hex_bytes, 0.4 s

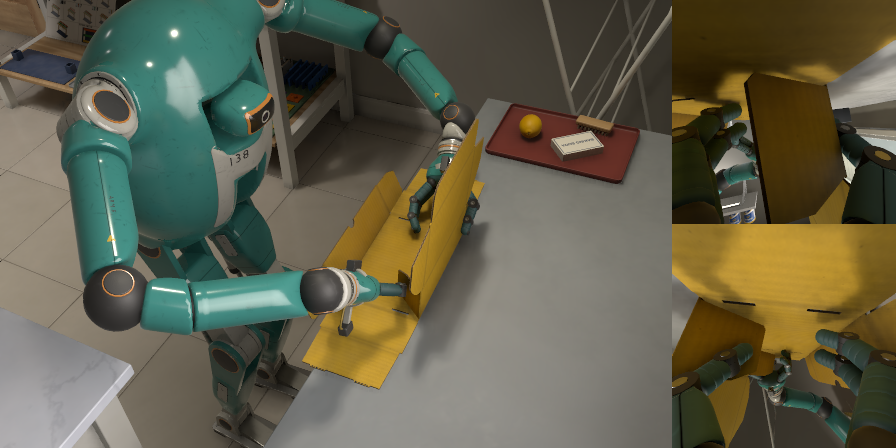R -4 994 907, 38 67 64, -91 14 39, 63, tips 0 -41 140, 12 40 142, -12 40 141. L 126 1002 1060, -23 48 -85, 92 -17 -35, 84, tips 0 51 146, 12 -51 145, -12 -48 147. Base. Camera 1835, -6 68 73, 100 8 0

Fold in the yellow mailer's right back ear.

74575690982D7FA7FF7F180080080080080080080080080080080080080080080058B800800800800800800800800800800800800
